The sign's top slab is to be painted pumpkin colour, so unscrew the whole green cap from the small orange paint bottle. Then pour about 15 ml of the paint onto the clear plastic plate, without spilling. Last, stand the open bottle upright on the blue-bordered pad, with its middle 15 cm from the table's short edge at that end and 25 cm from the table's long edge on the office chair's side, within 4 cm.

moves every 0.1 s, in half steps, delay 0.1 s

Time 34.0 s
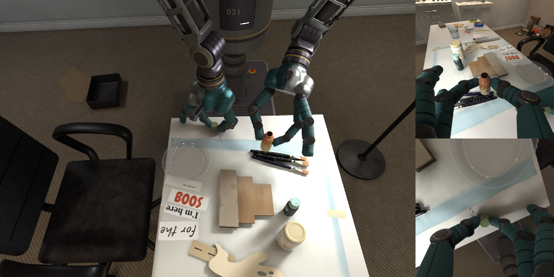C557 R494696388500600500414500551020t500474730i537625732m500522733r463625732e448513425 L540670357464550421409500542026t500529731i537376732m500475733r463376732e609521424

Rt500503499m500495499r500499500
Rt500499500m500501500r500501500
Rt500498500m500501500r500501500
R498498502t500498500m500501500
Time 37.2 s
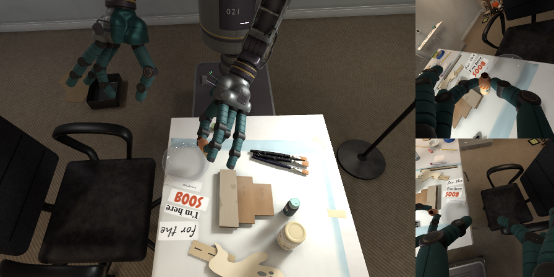C557 R421640385488576436402502520071t500449732i537664706m500548735r463661710e406472482 L486675355451556434462554575026t500529731i537376732m500475733r463376732e554518421

R421462499477492506500 L462510500482522473500
R445472499483494505500 L472510497480522472500
R466482498489498504500 L480514497480522472500
R486490498493500503500 L485514495480522474500
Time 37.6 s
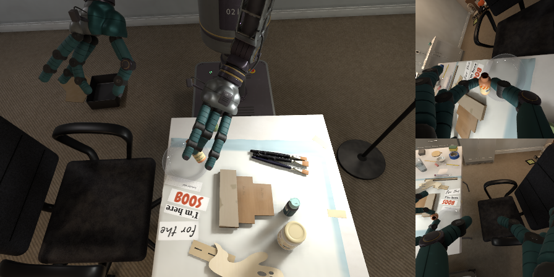C557 R410634384490568428401500514071t500449732i537664706m500548735r463661710e399473490 L479678355451557435483568572026t500529731i537376732m500475733r463376732e543518423

L485514495482520475500
L486512498482518477500
R502496502 L486508498483516479500
L492506501488512484500
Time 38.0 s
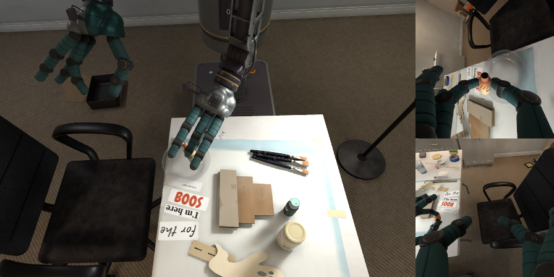C557 R408634384489567426401500515071t500449732i537664706m500548735r463661710e398474491 L475682354450557435509578562026t500529731i537376732m500475733r463376732e529522426

L496502499493506491500
R502496502
L502498502
hold
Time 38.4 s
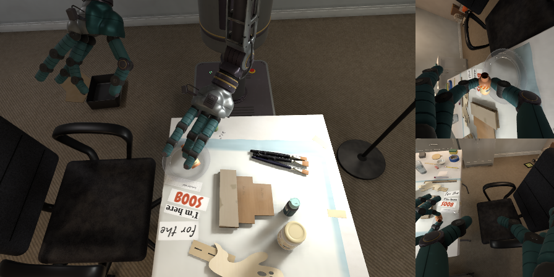C557 R408634384489567426401500515071t500449732i537664706m500548735r463661710e398474491 L475683353451557435514579559026t500529731i537376732m500475733r463376732e526523427

hold
hold
hold
R504496503
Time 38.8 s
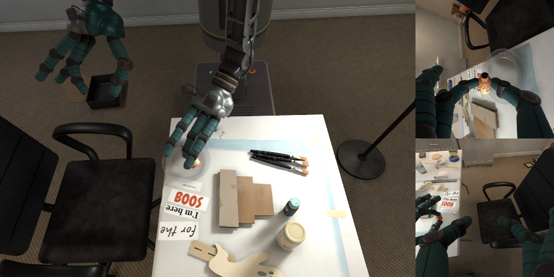C557 R408634384489567426401500515071t500449732i537664706m500548735r463661710e398474491 L475683353451557435514579559026t500529731i537376732m500475733r463376732e526522427

R506496501
hold
hold
hold
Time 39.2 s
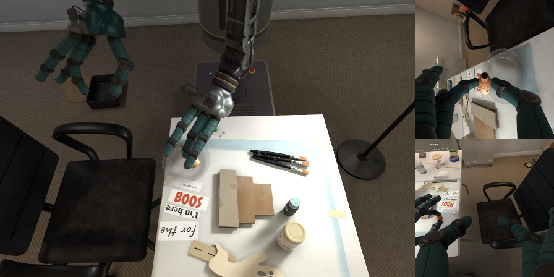C557 R409634384489567427401500515071t500449732i537664706m500548735r463661710e398474490 L475683353451557435513579559026t500529731i537376732m500475733r463376732e526522427

hold
hold
hold
hold
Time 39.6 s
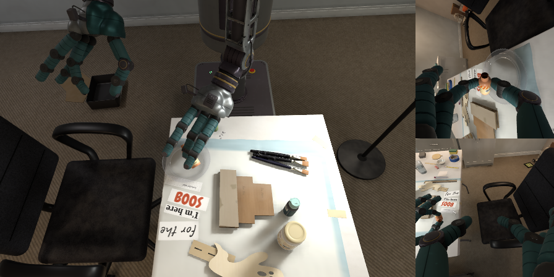C557 R409634384489567426401500515071t500449732i537664706m500548735r463661710e398474490 L475683353451557435513579559026t500529731i537376732m500475733r463376732e526522427

hold
hold
hold
L502496500496502497500
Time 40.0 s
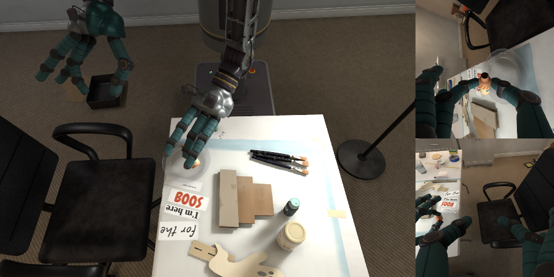C557 R409634384489567426401500515071t500449732i537664706m500548735r463661710e398474491 L475683353451557435513579559026t500529731i537376732m500475733r463376732e526522427

L500498500495506493500
L498500498492510488500
L499500496487514484500
L499502494483516479500
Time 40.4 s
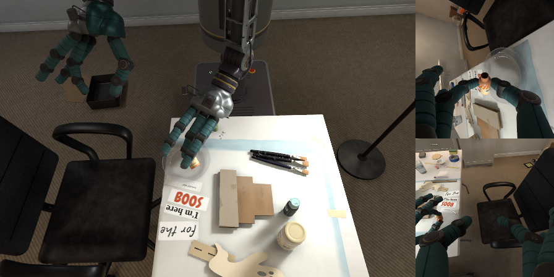C557 R409634384489567426401500515071t500449732i537664706m500548735r463661710e398474491 L474683352451557435523581554026t500529731i537376732m500475733r463376732e522523429

L499502494483518479500
L497500495485516481500
L500498498487514484500
L498496500488512484500e463512518
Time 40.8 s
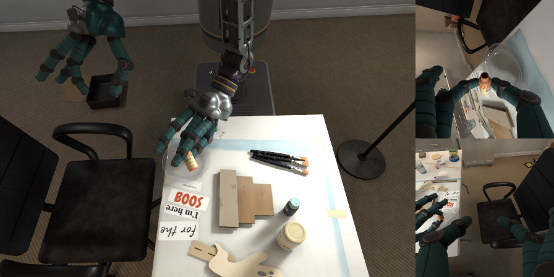C557 R409634384489567426401500515071t500449732i537664706m500548735r463661710e398474490 L474684351450557435539582542026t500529731i537376732m500475733r463376732e517525431

L500496502490510486500
L498494502490510486500
L500494502490508486500
L498494502490510488500
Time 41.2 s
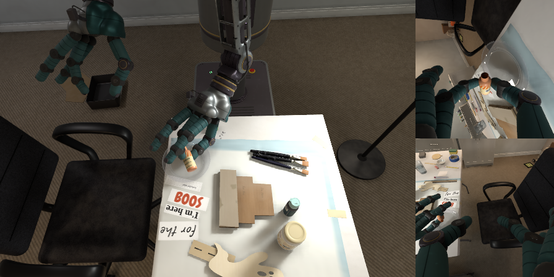C557 R408634384489567426401500515071t500449732i537664706m500548735r463661710e398474490 L473684351451558435550580533026t500529731i537376732m500475733r463376732e511525434

L498496500490510488500
L500496500491508490500
L498496502493504493500
hold
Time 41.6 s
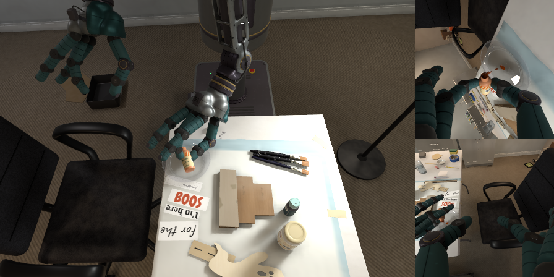C557 R408634384489567426401500515071t500449732i537664706m500548735r463661710e398474490 L472684351451558435558578524026t500529731i537376732m500475733r463376732e507526437

L502496502498500498500
hold
hold
hold
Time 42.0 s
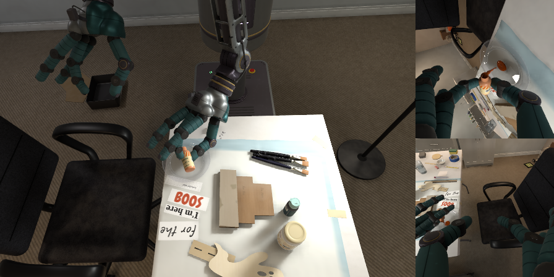C557 R409634384489567426401500515071t500449732i537664706m500548735r463661710e398474490 L473684351451558434560577523026t500529731i537376732m500475733r463376732e505526438

hold
hold
hold
hold
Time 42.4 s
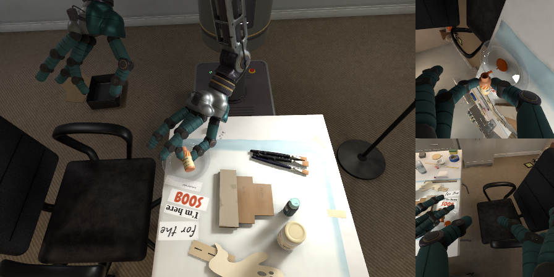C557 R409634384489567426401500515071t500449732i537664706m500548735r463661710e398474490 L472684351451558434560577523026t500529731i537376732m500475733r463376732e505526438

hold
hold
hold
hold
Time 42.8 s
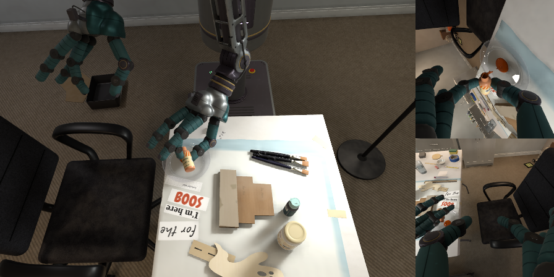C557 R409634384489567426401500515071t500449732i537664706m500548735r463661710e398474490 L472684351451558434560577523026t500529731i537376732m500475733r463376732e505526438

hold
hold
hold
L502496502500502502500
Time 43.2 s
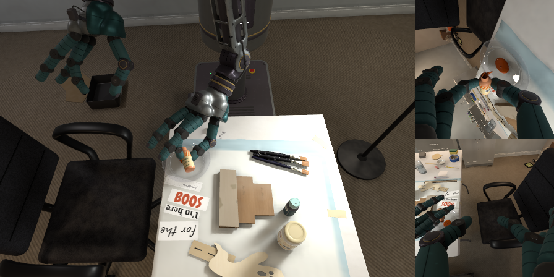C557 R409634384489567426401500515071t500449732i537664706m500548735r463661710e398474490 L472684351451558434560577523026t500529731i537376732m500475733r463376732e505526438

hold
hold
hold
hold
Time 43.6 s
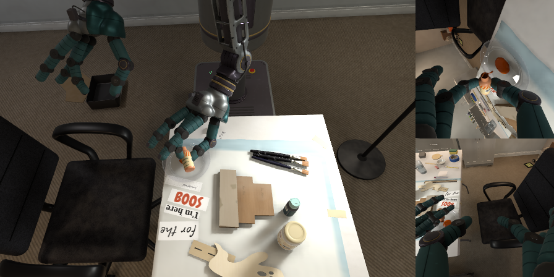C557 R409634384489567426401500515071t500449732i537664706m500548735r463661710e398474490 L472684351450557435559577523026t500529731i537376732m500475733r463376732e506527437

hold
hold
hold
hold
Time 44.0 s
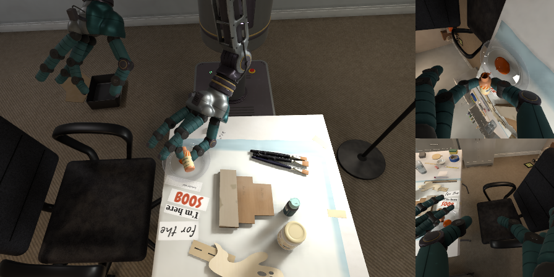C557 R409634384489567426401500515071t500449732i537664706m500548735r463661710e398474490 L472684351450557435559577523026t500529731i537376732m500475733r463376732e506527437

hold
hold
hold
hold
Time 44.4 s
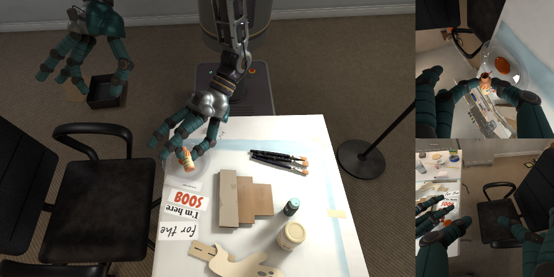C557 R409634384489567426401500515071t500449732i537664706m500548735r463661710e398474490 L472684351450557435559577523026t500529731i537376732m500475733r463376732e506527437

hold
hold
hold
hold
